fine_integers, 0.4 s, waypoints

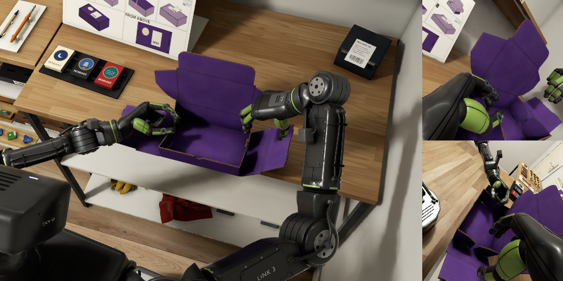R 519 -251 150, 1 0 -100, -6 100 0, 62, tips 15 8 125, 24 86 126, 6 86 125, -10 40 66, -21 39 60. L 495 -18 71, 10 -98 -17, -98 -7 -18, 17, tips 20 -34 123, 24 -67 125, 7 -65 125, -10 -41 61, -21 -40 55. Base. Camera -35 -328 1068, 46 17 -87, 37 -93 1
51920,-25091,14983,-977,31331,3,6242,1505,831,12489,2371,8567,12581,635,8577,12546,-982,4019,6563,-2145,3904,5951,49508,-1794,7101,13207,-14335,13126,1701,1996,-3421,12289,2350,-6732,12537,704,-6512,12479,-978,-4072,6107,-2130,-3970,5454,0,0,0

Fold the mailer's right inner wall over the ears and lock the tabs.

52003,-25089,14922,-976,31342,4,6261,1520,796,12489,2374,8546,12582,640,8597,12549,-966,4046,6646,-2121,3907,5961,49859,-1692,6176,13365,-14254,12966,3993,1139,-1607,12438,2349,-7008,12567,624,-7270,12588,-1014,-4048,6515,-2168,-3980,5754,2,-10,2
